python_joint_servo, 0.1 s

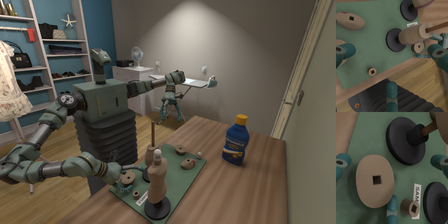R joints 50 54 -55 110 -107 65 -154, 500 -147 49, 23 70 -68, 97 -11 21, 101, tips 0 -72 146, 60 35 147, -30 17 147. L joints 113 57 -93 123 -98 70 -16, 467 142 260, 34 -51 -79, 30 -74 61, 92, tips 0 65 147, 57 -33 146, -27 -16 146. Torso joints 453. Base. Camera 990 -461 647, -60 69 -40, 75 66 3
right.servo_j([0.879, 0.935, -0.959, 1.912, -1.872, 1.142, -2.693])
right.gripper.move(0.101)
right.move_thumb(0.000, -0.072, 0.146)
right.move_index(0.060, 0.035, 0.147)
right.move_middle(-0.030, 0.017, 0.147)
left.servo_j([1.966, 0.990, -1.617, 2.148, -1.708, 1.220, -0.281])
left.gripper.move(0.092)
left.move_thumb(0.000, 0.065, 0.147)
left.move_index(0.057, -0.033, 0.146)
left.move_middle(-0.027, -0.016, 0.146)
torso.move(0.453)
base.move(0.000, 0.000, 0.000)

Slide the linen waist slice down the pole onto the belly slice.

right.gripper.move(0.092)
right.move_thumb(0.000, -0.062, 0.147)
right.move_middle(-0.026, 0.015, 0.148)
left.gripper.move(0.093)
left.move_index(0.057, -0.033, 0.147)
left.move_middle(-0.027, -0.016, 0.147)
